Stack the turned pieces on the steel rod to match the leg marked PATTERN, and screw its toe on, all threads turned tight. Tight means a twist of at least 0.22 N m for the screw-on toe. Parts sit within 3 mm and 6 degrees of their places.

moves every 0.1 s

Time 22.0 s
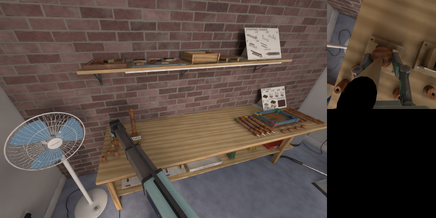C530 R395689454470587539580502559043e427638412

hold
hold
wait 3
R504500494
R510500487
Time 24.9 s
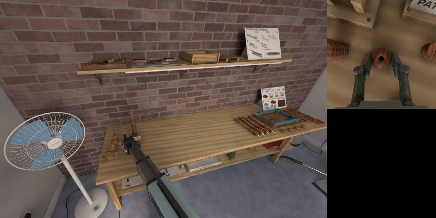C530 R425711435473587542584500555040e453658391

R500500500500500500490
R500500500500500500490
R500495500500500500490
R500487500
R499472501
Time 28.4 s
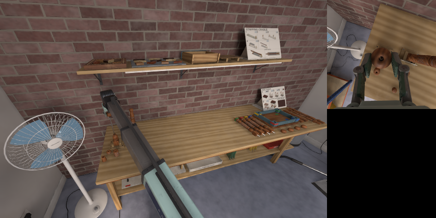C530 R395630454470587540580500559040e426586412

R500519500
R500526500
R500537500
R500547500
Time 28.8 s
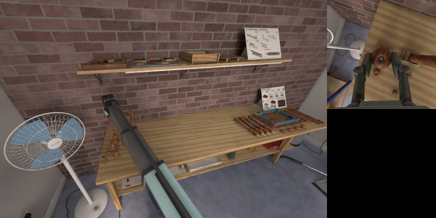C530 R395639454470587540580500559040e426593412

R500555500
R500559500
R501560500
R501560500
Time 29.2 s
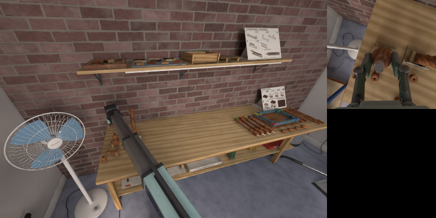C530 R395658454470587540580500559040e427609411

R500557500
R500552499
R500541499
R500529500
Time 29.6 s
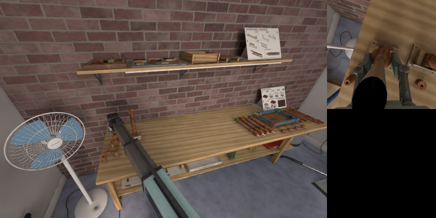C530 R395675454470587540580500559040e427625411

R500516500
R500507500500500500518
hold
hold
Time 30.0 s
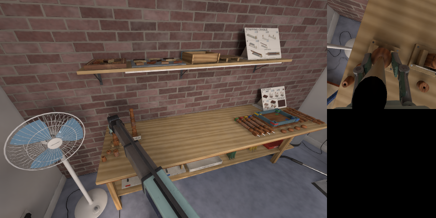C530 R395677454470587540580500559045e427628411

hold
hold
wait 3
R505500494
R510501486
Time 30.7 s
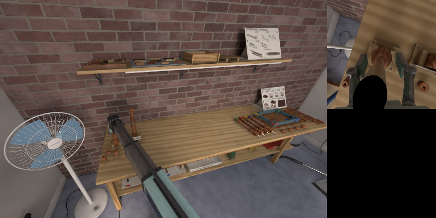C530 R395677454470587540580500559058e427628411

R518503474
R522508463500499500500
R522517455
R520526451500498500503
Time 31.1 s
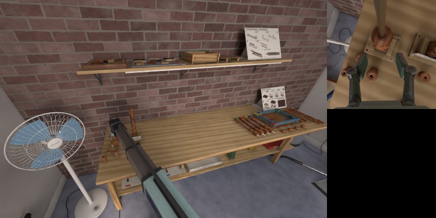C530 R402680443470587540580500560058e434630401

R516534450500497500500
R512539452500497500500
R506544460500497500500
R501546471
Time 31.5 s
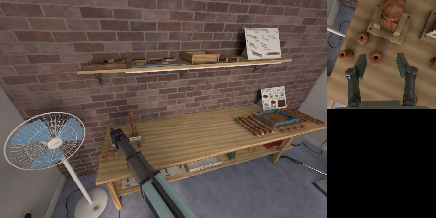C530 R406692428469586539578500562061e439641386

R496544486
R493539499
R492531506
R492524508
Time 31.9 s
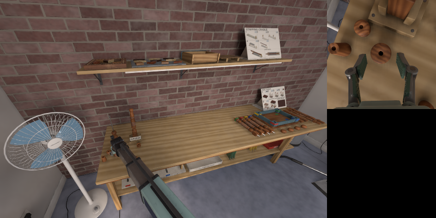C530 R404705425468586539578500563061e438653384

R495514506
hold
hold
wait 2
R500500500500499500460
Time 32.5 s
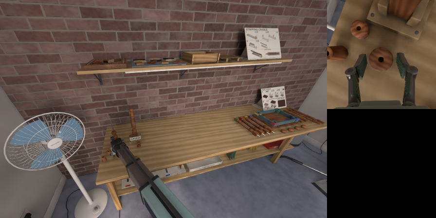C530 R403709426468587539578500563061e437656385

R500500500500499500460
R500500500500500500460
hold
R500500500500500500460
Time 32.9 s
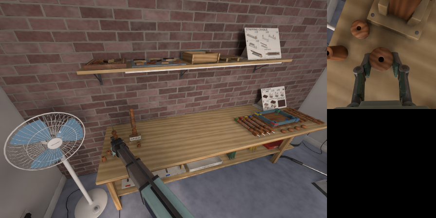C530 R403709426468587539577500563040e437656385

R500500500500500500490
R500495500500500500490
R500487500500500500490
R500473501
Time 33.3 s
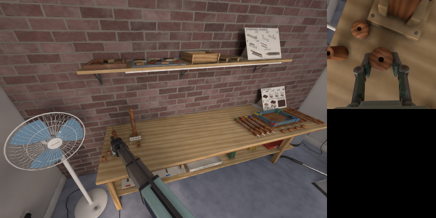C530 R403707426468587539577500563039e437654385

R499457502
R498444505
R497436509500501500500
R497433512
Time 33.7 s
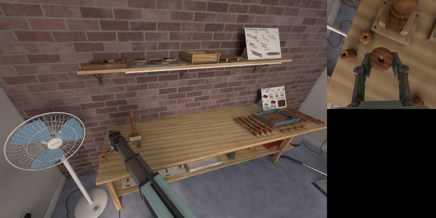C530 R403694427468587539577500563039e436641386

R496431514
R496431514500501500500
R496431514500502500500
R496431514
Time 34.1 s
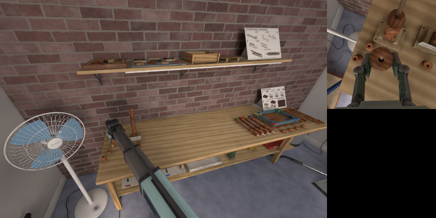C530 R401669432469587539578500562039e434621391

R496431514
R496431514500501500500
R496432514
R495432515500501500500
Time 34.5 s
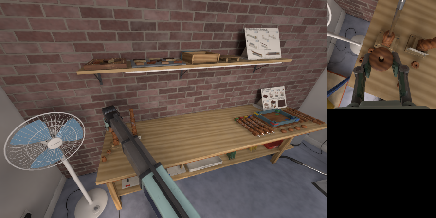C530 R400646437470587539579500561039e433601395

R495434517
R493441524500501500500
R491453533
R489468538501501500500
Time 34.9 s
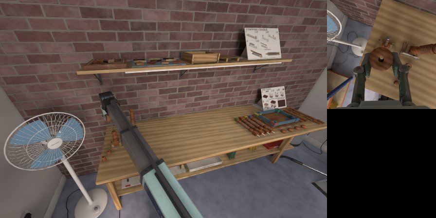C530 R398626444470587540580500560039e430583403

R490483535
R492492526
R496497515
hold
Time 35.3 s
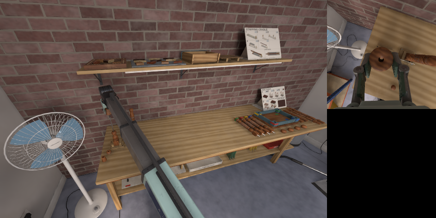C530 R395622454470587540580500560039e426579411

hold
hold
R500506500
R500511500
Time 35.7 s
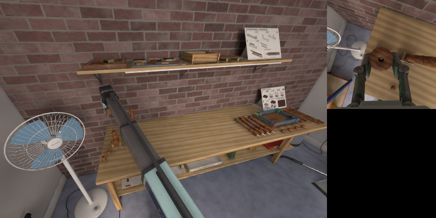C530 R395622454470587540580499560039e426579412

R500514500
R500515500
R500514500
R500516500
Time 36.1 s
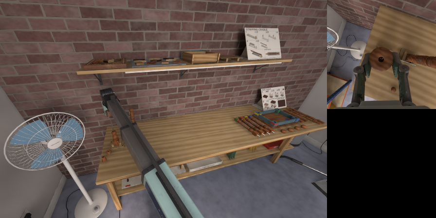C530 R395627454470587540580499560039e426583412

R500520500
R500527500
R500539500
R500550500
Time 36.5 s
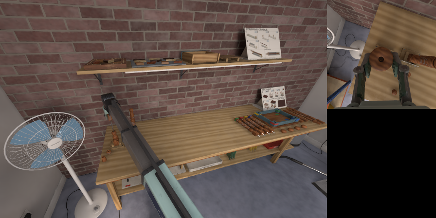C530 R395637454470587540580499560039e426591412

R500557500
R500560500
R500558500
R500554500
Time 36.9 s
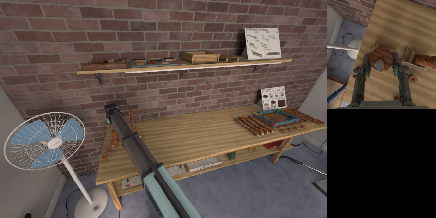C530 R395656454470586541580500560039e427608411

R500543500
R500530500
R500517500
R500507500499500500518
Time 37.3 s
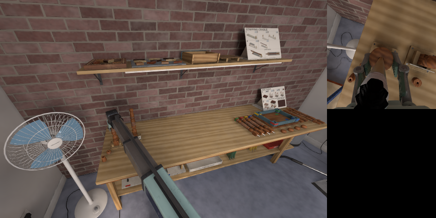C530 R395666454470586541580499560039e427618411

R500503500
hold
R500500500500500500500
hold
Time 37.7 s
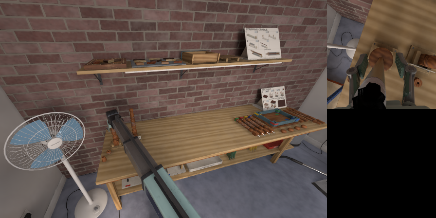C530 R395666454470587540580500560058e427619412

hold
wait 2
R505500493
R511501486
R523504477500501500500
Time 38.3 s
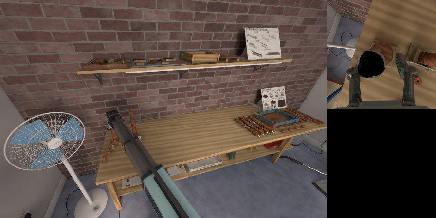C530 R397666452470587540580500560058e428619410

R534509472500502500500
R545518476499503500500
R551526484498504499500
R554533495498506499500
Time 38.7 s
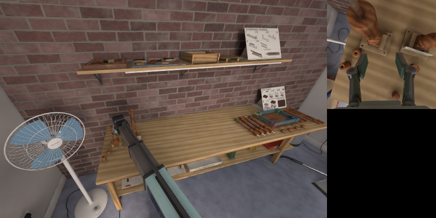C530 R411672445472587540582500557058e440623402

R555537501498506498500
R555539504498507498500
R555539505498507498500
R555539505498507499500
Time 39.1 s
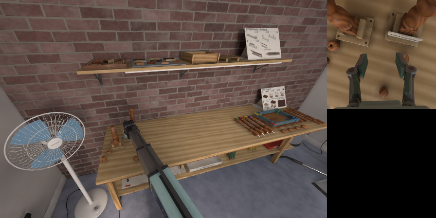C530 R429685446477588540586500550058e454633401

R553539505498506499500
R547541507498506499500
R537542510498505499500
R523542512
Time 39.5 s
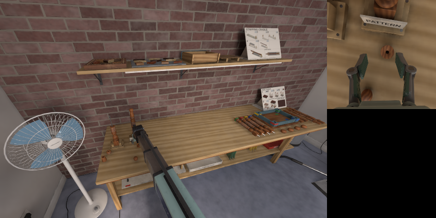C530 R444699448480590540589500545058e466644403

R510539514499502499500
R501532513
R497525510
R497515506
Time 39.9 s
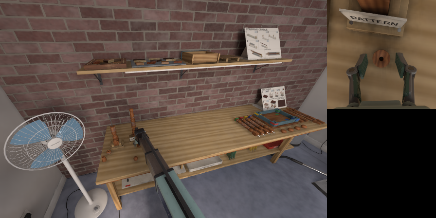C530 R445708452481590539590500544058e467654407

hold
R499503501
R500501500
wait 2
R500500500500500500460
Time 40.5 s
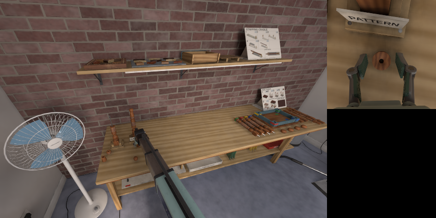C530 R445710453481590539590500544058e466655408

R500500500500500500460
R500500500500500500460
R500500500500500500460
R500500500500500500490
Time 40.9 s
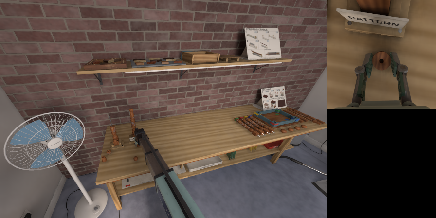C530 R445710453481590539590500544036e466655408

R500500500500500500490
R500495500500500500490
R500488500
R498474500
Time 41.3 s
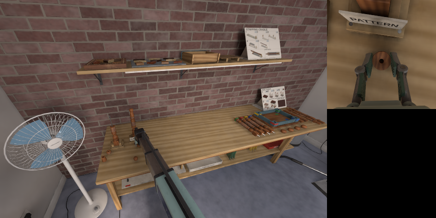C530 R445708453481590539590500544036e467654408

R495459500500499500500
R488447501500498500500
R481441501500497500500
R475439502500497500500
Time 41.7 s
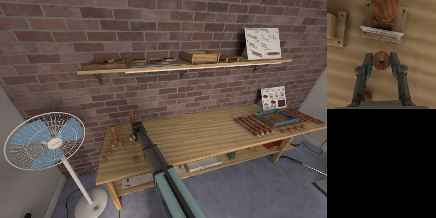C530 R441691453480590539589500546036e464641408

R472439502500496500500
R470439502500496500500
R469439501500496500500
R469439501500496500500
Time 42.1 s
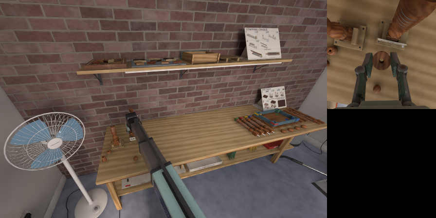C530 R431671453479590538587500550036e456623410

R470439501500496500500
R469438501500495500500
R469438502500495500500
R469438502500495501500
